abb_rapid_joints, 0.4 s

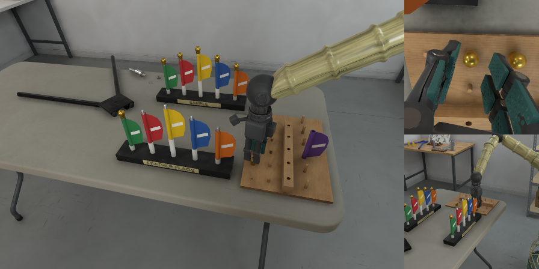R joints 130 43 37 114 109 60 19, 675 -253 807, 0 0 -100, 56 -83 0, 38. Torso joints 496. Camera 235 129 1394, 68 -31 -66, -45 -89 -5
MoveAbsJ [129.6,43.4,37.2,114.1,108.9,59.7,18.6], vmax, fine, tool0;
g_MoveTo 37.9;
Set_torso [496.3];

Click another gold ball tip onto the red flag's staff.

MoveAbsJ [129.2,43.3,37.0,114.3,108.4,59.1,18.9], vmax, fine, tool0;
